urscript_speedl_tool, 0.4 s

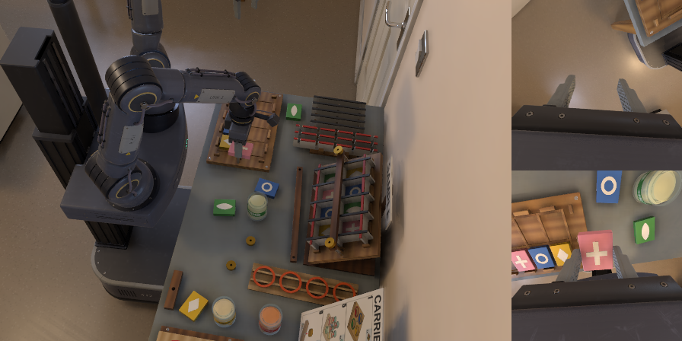R -28 1100 812, -4 100 -4, -22 -5 -98, 48. L -18 1022 1313, 0 100 0, -72 0 -69, 65. Base. Camera 1245, 1 83 55, 100 -1 0

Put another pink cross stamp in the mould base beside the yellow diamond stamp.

speedl(in_tool([0.035, -0.190, 0.084, -0.03, -0.03, -0.08]), a=5) # right
rq_move(166) # right
speedl(in_tool([-0.001, -0.001, 0.000, 0.00, 0.00, 0.00]), a=5) # left
rq_move(104) # left
set_base([0.000, 0.000, 0.000])
